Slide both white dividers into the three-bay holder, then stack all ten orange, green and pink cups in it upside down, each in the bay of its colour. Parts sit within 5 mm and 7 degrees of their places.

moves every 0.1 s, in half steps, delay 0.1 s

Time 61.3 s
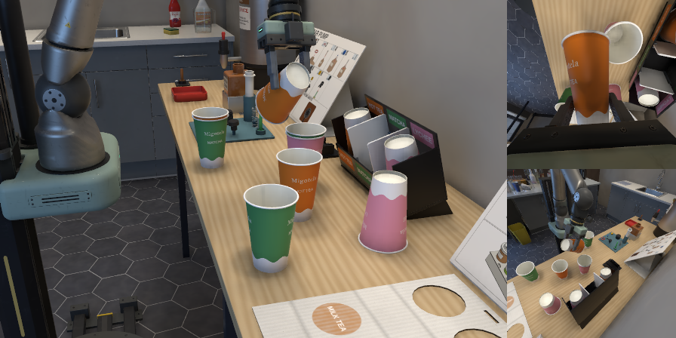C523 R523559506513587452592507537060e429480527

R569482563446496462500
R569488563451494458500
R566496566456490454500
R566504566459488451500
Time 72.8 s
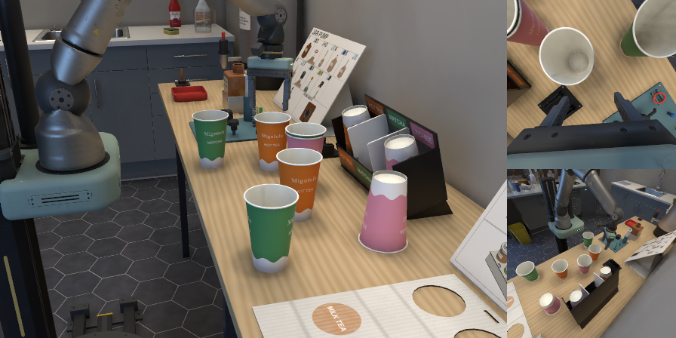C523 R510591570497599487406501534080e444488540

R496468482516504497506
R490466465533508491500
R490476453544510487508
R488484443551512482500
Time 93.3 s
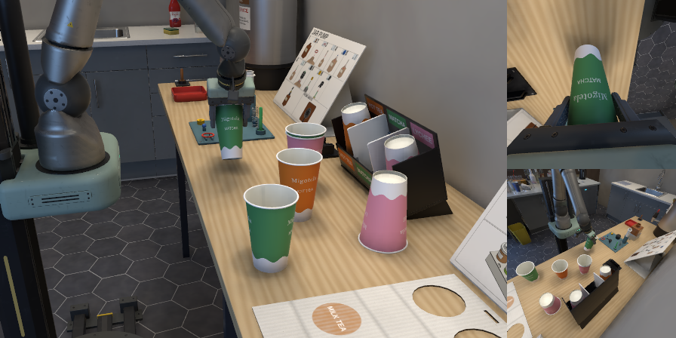C523 R487599559495595529401499487071e427479529

R551520499446524496500
R554526502440526498500
R554530502437526501500
R553532500436526504500
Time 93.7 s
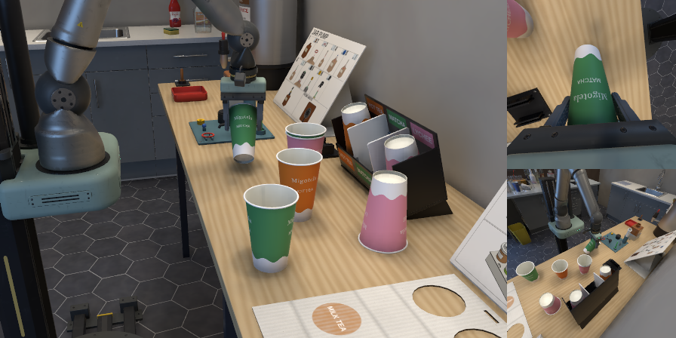C523 R497603559499600493400499504071e436485545

R549532500436526505500
R542534500443524507500
R536540500452520508500
R521540499472512506500
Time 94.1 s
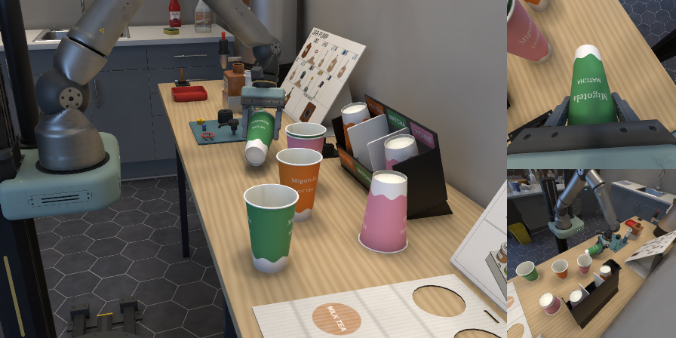C523 R508611559487584448403500525071e451503566

R506534500491504503500
R499518498498500501500
R498508501500500500525
R498502501
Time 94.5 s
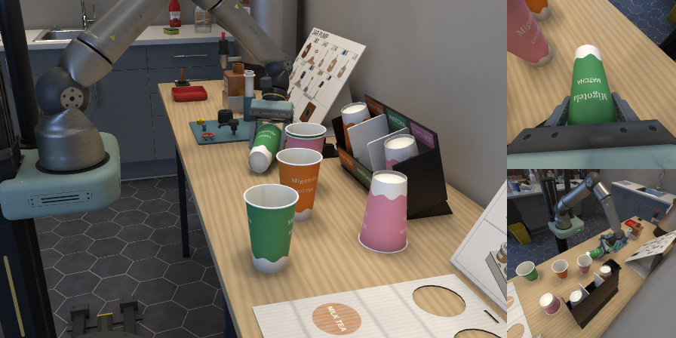C523 R509616559485582445404500527071e454508569

hold
hold
hold
hold
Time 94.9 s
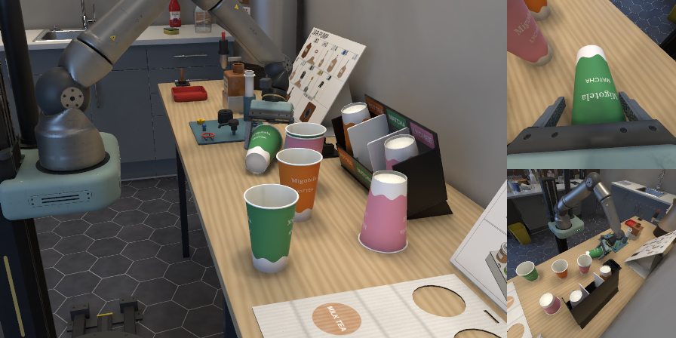C523 R509616559485582445404500527096e454508569

R499476496e487488498
R499448490e478472491
R495424485500504500500
R493416479498514501500
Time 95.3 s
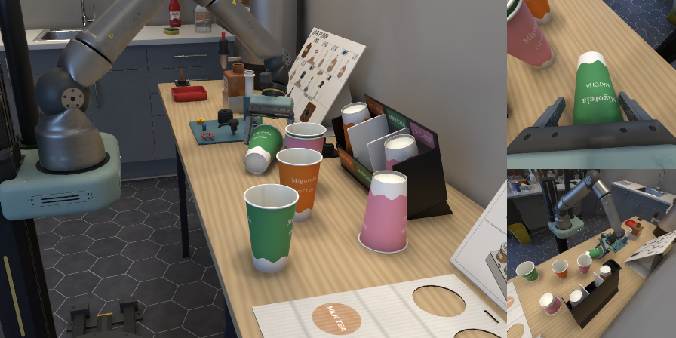C523 R508606557484582445404500528096e450502566

R487438475494534502500
R484466474491554505500
R484480474490564508500
R482484474492566507500
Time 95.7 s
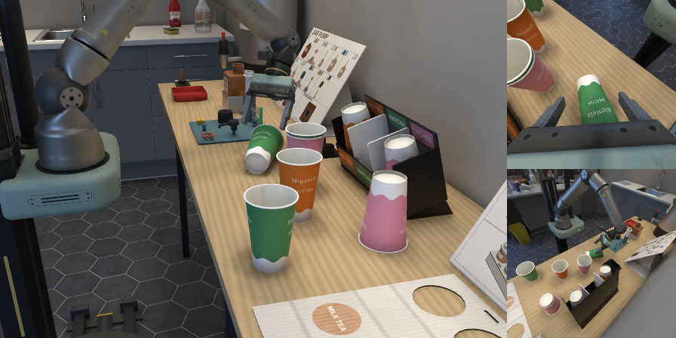C523 R505596551462578451420500560096e452502562

R481486477492566507500
R484486478493566509500
R484488480495566510500
R486488479497564510500
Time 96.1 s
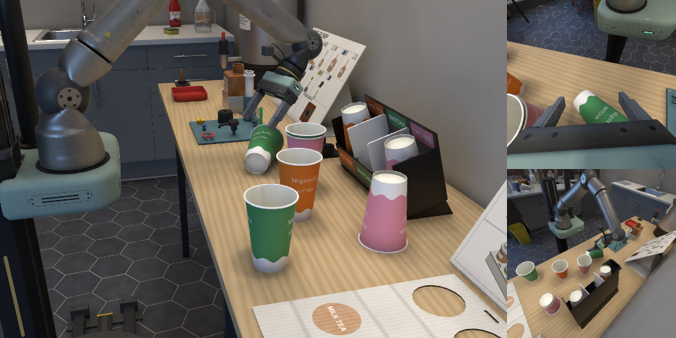C523 R501593547438573473460500592096e459506557

R487486481497564510500
R487488481500566511500
R490488482501566510500e515502465
R491488482501564510500
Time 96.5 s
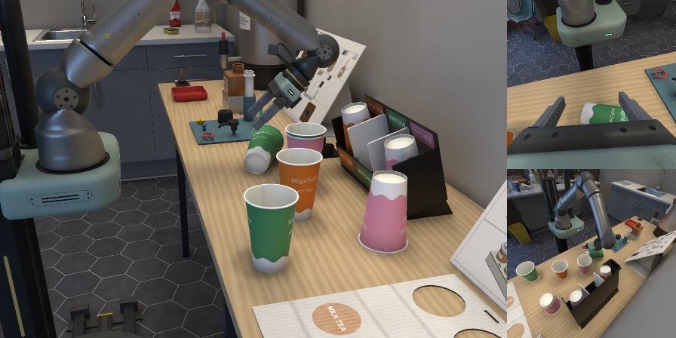C523 R498590542427568507510500600096e463506549

R492488484503564509500
R496488482503566509500
R498488482505566509500
R498488484507564508500
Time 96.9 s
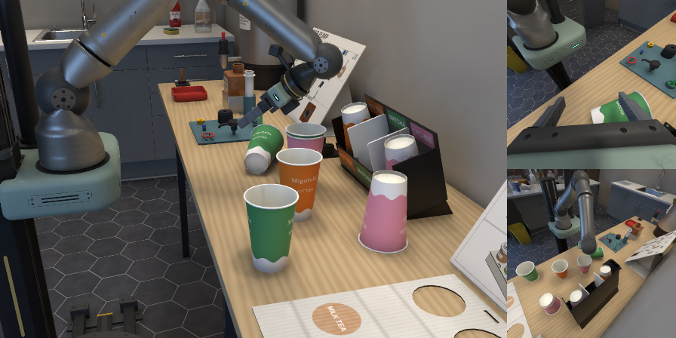C523 R497587539435562545557500582096e463504540

R500490481507564508500
R502492480509564507500
R503492478508564506500e481478471
R503492478510564503500e477476476
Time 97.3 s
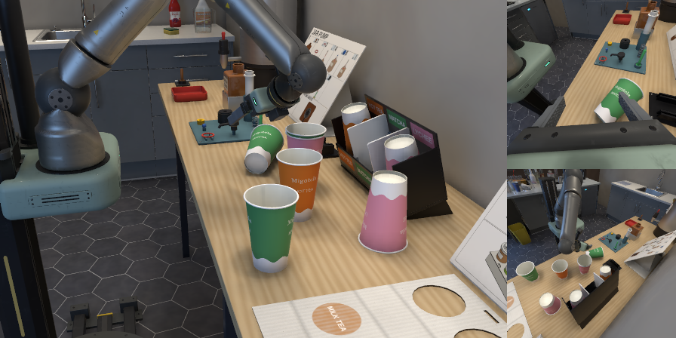C523 R497586535458556572587500550096e460499532

R505502477510566503500
R505514473510564503500
R505540473509562501500
R506562475508558499500
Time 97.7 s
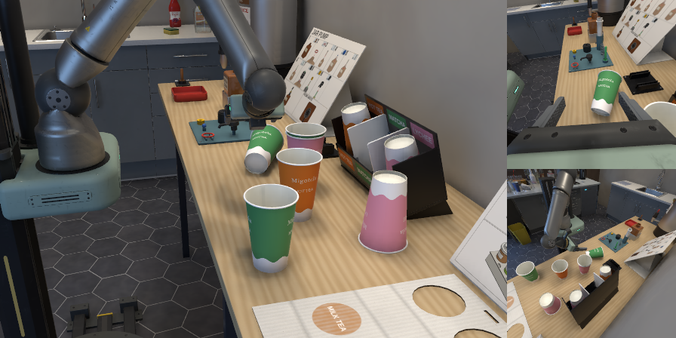C523 R499589529503548587600500496096e457496526

R503562480506542498500
R502550487504526499500e526526491
R502528495
hold
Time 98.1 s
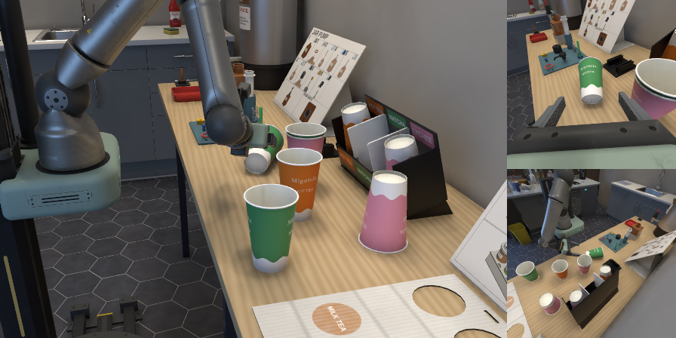C523 R500600526523545586596500474096e462501523

R499500498
hold
R499502503500500500496
R502514516
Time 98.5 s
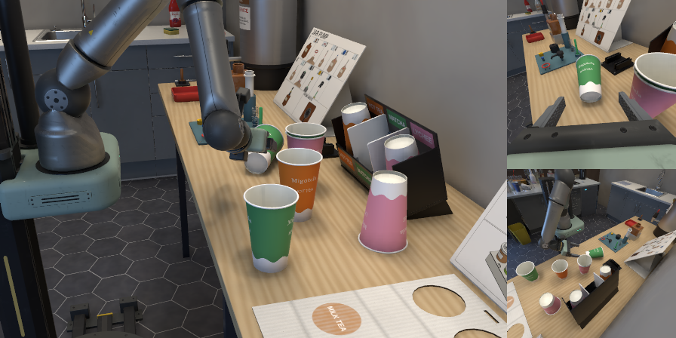C523 R499600525523545586597500474095e462501523

R506528530
R509538537
R506540542500498500496
R507542544
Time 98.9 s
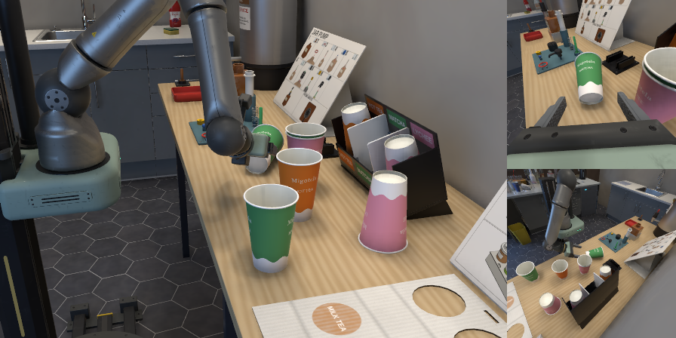C523 R501608533523545586597500475088e466505526

R509542543500498500500
R506536536
R506528528
R502516516
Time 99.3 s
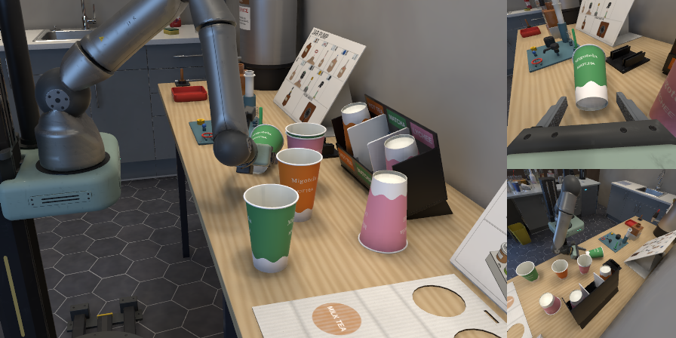C523 R502615541522545587597500475088e470510529

R502506506498498501497
hold
R500500500500500500500
hold
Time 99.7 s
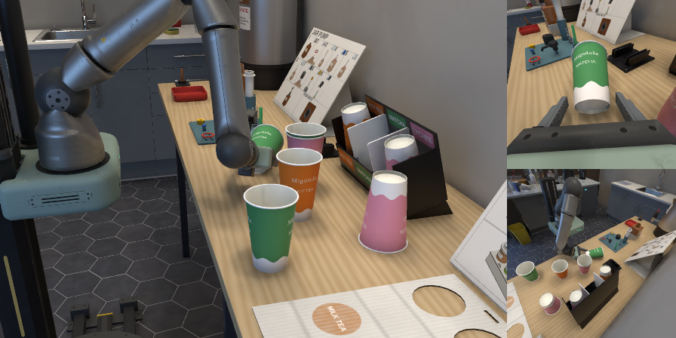C523 R503617542521546586597500476085e470510530

R500500500500500500470
R500500500
hold
hold
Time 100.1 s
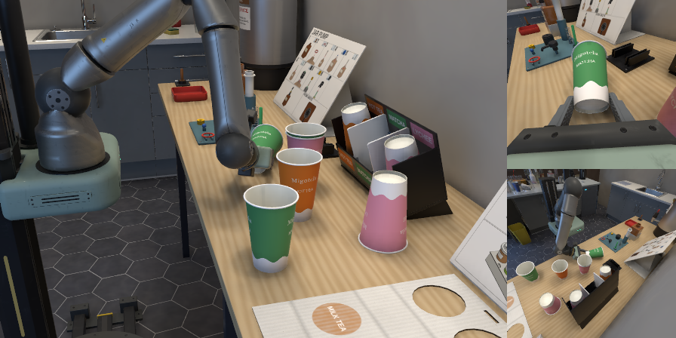C523 R502617542521546586597500476058e470510530

R500500500500500500494
hold
hold
R500500500500500500490
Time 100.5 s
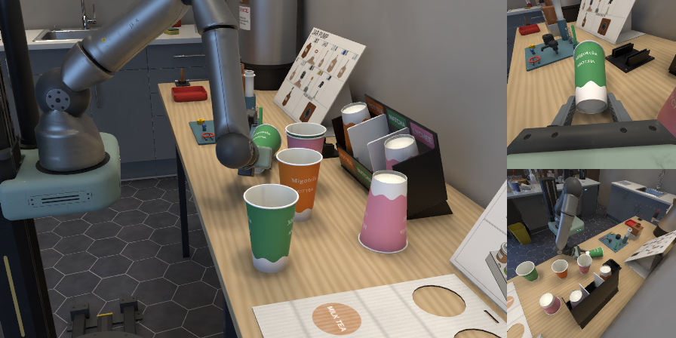C523 R502617542521546586597500476055e470510530

hold
R500490500499500498500
R502490499499500498504
hold
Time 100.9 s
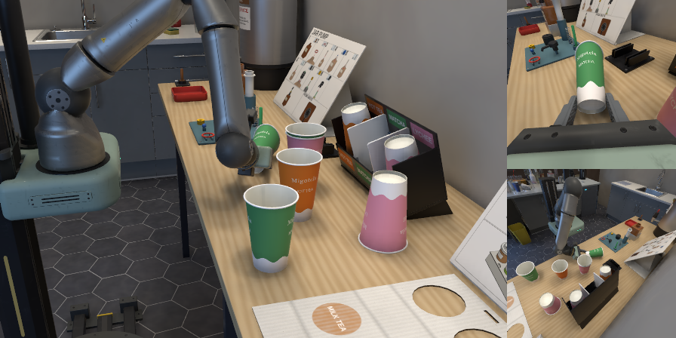C523 R503615542521546586597499476054e469509530

R500500500
hold
R500500500
hold
